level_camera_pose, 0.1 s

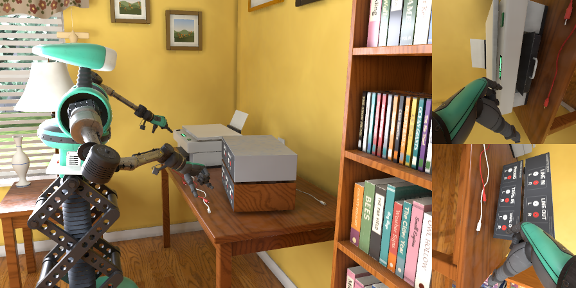R -47 505 1418, 55 77 -34, 51 1 86, 72, tips 15 -12 123, 15 106 124, 6 44 74, -10 40 66, -21 39 60. L -337 436 2318, 2 71 70, -100 2 1, 72, tips 15 12 123, 15 -106 124, 6 -43 74, -10 -40 66, -21 -39 60. Base. Camera 1380, 0 22 98, 100 0 0
R488626604555577466551501586072t500500500i500500500m500500500r500500500l500500500 L416609830502571570400502501072t500500500i500500500m500500500r500500500l500500500 B500500500

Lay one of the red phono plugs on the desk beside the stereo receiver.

R488626604555577467551501586072 L416608829502571571400502501072 B516525509
